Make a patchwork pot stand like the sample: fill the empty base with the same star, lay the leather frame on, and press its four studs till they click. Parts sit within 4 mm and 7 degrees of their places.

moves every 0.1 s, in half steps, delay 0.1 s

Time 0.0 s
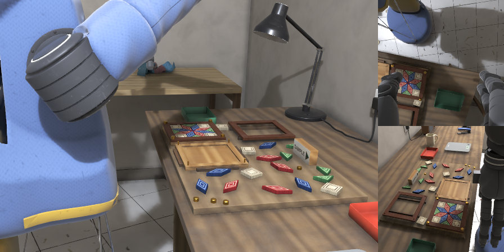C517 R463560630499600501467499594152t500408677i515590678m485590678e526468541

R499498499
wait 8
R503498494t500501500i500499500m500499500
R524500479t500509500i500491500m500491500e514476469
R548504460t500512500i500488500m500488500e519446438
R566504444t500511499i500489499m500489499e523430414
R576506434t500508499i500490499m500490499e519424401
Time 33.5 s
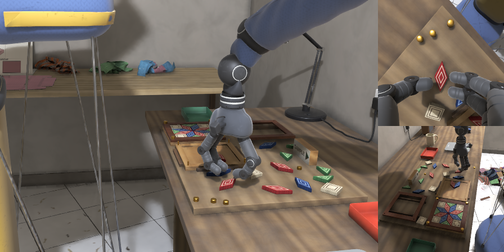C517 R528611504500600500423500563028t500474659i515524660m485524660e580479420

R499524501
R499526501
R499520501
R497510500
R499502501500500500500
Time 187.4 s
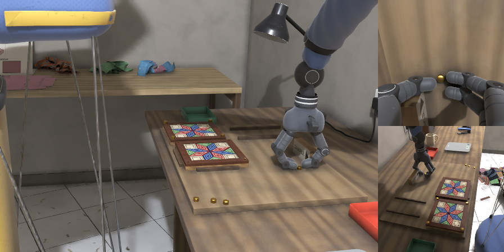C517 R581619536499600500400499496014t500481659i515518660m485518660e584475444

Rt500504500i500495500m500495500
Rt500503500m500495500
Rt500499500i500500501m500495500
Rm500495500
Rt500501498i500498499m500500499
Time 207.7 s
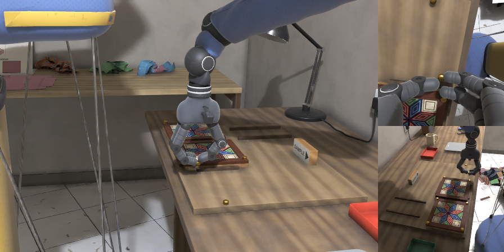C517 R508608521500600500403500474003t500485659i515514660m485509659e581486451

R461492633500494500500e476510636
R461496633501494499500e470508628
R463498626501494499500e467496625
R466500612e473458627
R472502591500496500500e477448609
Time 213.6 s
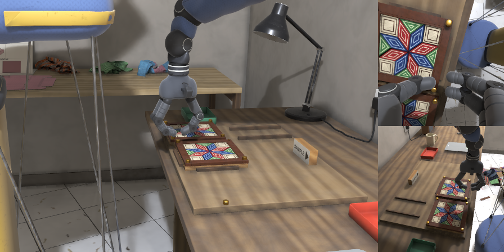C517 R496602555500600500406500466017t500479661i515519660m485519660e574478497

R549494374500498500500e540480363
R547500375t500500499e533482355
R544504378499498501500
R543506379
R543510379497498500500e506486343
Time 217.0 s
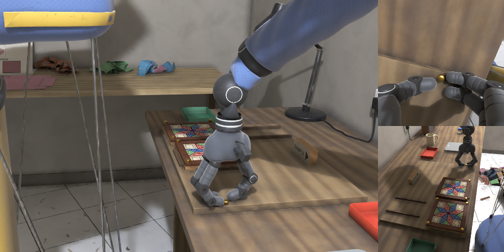C517 R524619482500600500407500463016t500480659i515518660m485518660e574478401

Ri500495500m500495500
Rt500504500i500495500m500495500
Ri500495500m500495500
Rt500499500i500500499m500495500
Rt500500499i500498499m500500499
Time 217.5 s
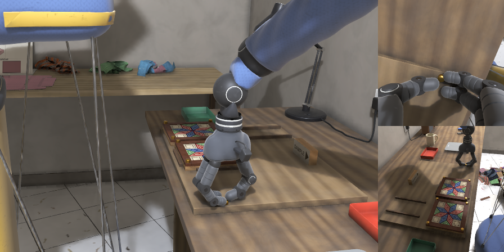C517 R524618482500600500407500463004t500485659i515513661m485510660e574478401

Rt500503498i500497498m500500499
Rm500500499
hold
R499488507
R499472516m500499500
R502466544t500503498i500496498e519482541
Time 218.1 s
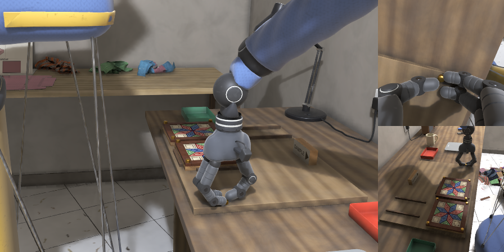C517 R524618482500600500407500463004t500485659i515513660m485510659e575478401

R503470582e530488586
R507478613e532498619
R508484626e526504627
R509486627e518504621
R508488626e511502620
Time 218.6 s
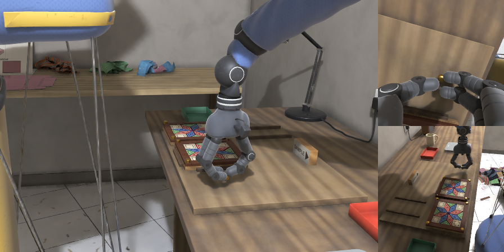C517 R526611505500600500407500463003t500485659i515513660m485509659e582476426

R508488626
R508490626
R508492629
R507492630500500497500e491502612
R507494627e487498610
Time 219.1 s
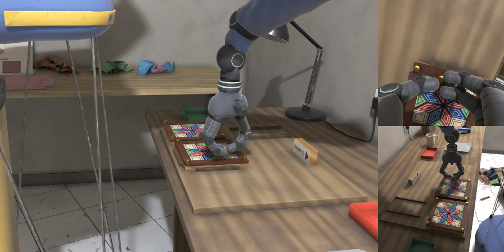C517 R529609540499600500407499463003t500485659i515513660m485509659e583477459

R509494627e482500603
R508496614e479504589
R505496598e479504575
R503498574e485502552
R502500544
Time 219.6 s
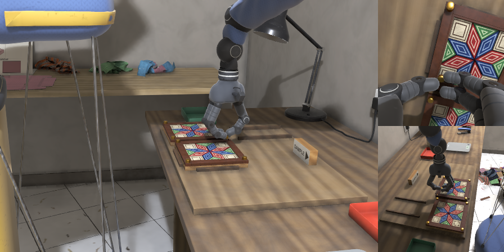C517 R532608572500600499407500463003t500485659i515513660m485509659e578477486

R500500520
R499500513
R497500509
R497498506
hold
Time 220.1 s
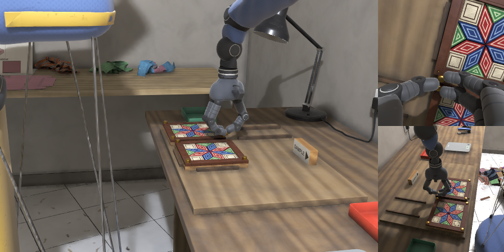C517 R533609579500600500407500463003t500485659i515513660m485509659e576478492

R499498501
hold
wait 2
R504506496
R511514491
R508514494
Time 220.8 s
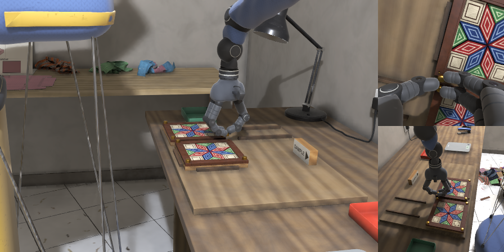C517 R534610579500600500407500463003t500485659i515513660m485509659e576478492

R504510499
R499508501
R496506501
hold
R499500501
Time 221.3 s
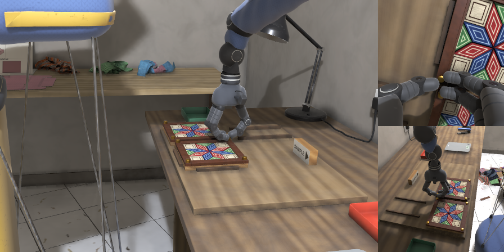C517 R535613578500600500407500463003t500485659i515513660m485509659e576480491

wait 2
Rt500502499i500498499
Rt500500501i500499500
Rt500498500i500502500m500502500
Rt500497500i500503500m500503500
Rt500495500i500505500m500505500
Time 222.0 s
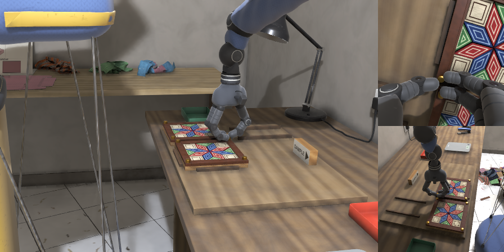C517 R535613578500600500407500463005t500484659i515514660m485509659e576480491

R497498500m500508501
Rm500507501
hold
hold
hold
R497492500
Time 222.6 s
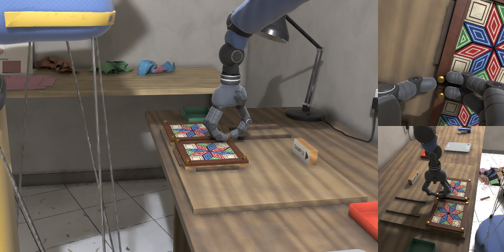C517 R535613578500600500407500463016t500480659i515518660m485518660e576480491

R496482499
R490480493
R483488486
R480498486
R486506492
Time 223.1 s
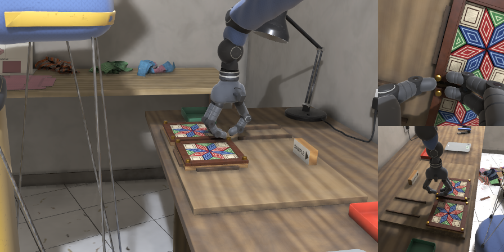C517 R533610576501600500407501463016t500480659i515518660m485518660e577479489

R493512496
R497516500
R497520500
R496524499
R493522499
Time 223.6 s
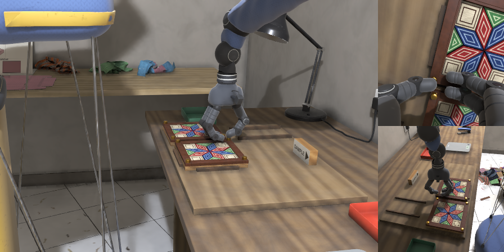C517 R532612575501600500407501463015t500481656i515518660m485518660e576480489

Rt500498506
R491520497t500497507
Rt500497508
hold
R490508499499500504500t500485509i500510500m500510500
R490492499t500474510i500518503m500518503
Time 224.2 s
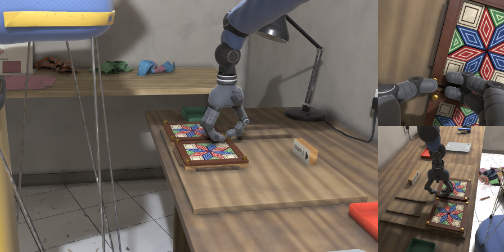C517 R532613575502600501407502463014t500482654i515518660m485518660e576481489

R494472497t500466517i500524515m500524515
R499450496t500459519i500515514m500515514e510466496
R493430482499504501500t500485511e518452481
R487412459499508501500t500501504i500503504m500504504e524446464
R482408432499512501500t500513499i500503502
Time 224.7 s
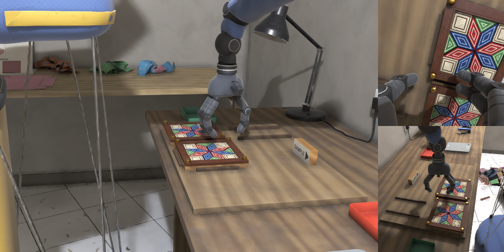C517 R531603573500600500407500464080t500440676i515543675m485542674e579474487

R478418414500516500500t500508498
R475436400497518500500t500506498
R475448394497518500500
R474462401499518501500e515460431
R475474414499516501500e514432455
